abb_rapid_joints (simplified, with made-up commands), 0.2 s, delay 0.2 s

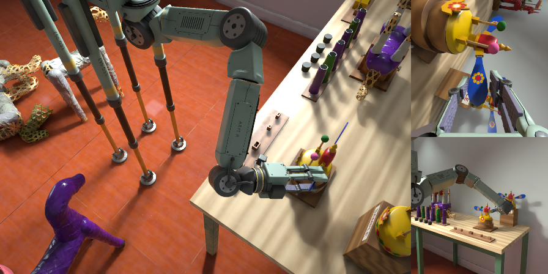R joints -6 112 128 92 132 98 125, 885 -101 175, 74 64 -22, 0 33 94, 42. Torso joints 618. Base. Camera 854 -517 882, -34 43 -84, 81 59 -2
MoveAbsJ [-6.5,111.8,128.4,92.1,131.7,98.3,125.1], v10, fine, tool0;
g_MoveTo 42.4;
Set_torso [618.1];
Set_base [0.0,0.0,0.0];

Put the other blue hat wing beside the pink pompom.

MoveAbsJ [-7.0,111.5,128.8,92.6,132.1,98.0,124.5], v30, fine, tool0;
